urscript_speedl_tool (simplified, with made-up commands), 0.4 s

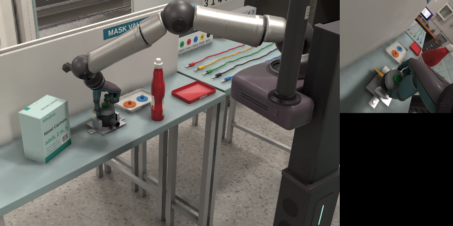R -206 817 1452, 0 100 0, 54 0 84, 38, tips 16 11 124, 15 82 125, 6 45 63, -10 42 57, -22 41 51. Base. Camera 1784, 1 50 87, 100 -3 0

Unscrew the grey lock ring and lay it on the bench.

speedl(in_tool([0.002, 0.001, -0.003, 0.01, 0.01, -1.72]), a=5)
rq_move(194)
set_thumb([0.000, 0.000, 0.000])
set_index([0.000, 0.000, 0.000])
set_middle([0.000, 0.000, 0.000])
set_ring([0.000, 0.000, 0.000])
set_little([-0.001, 0.003, -0.001])
set_base([0.000, 0.000, 0.000])
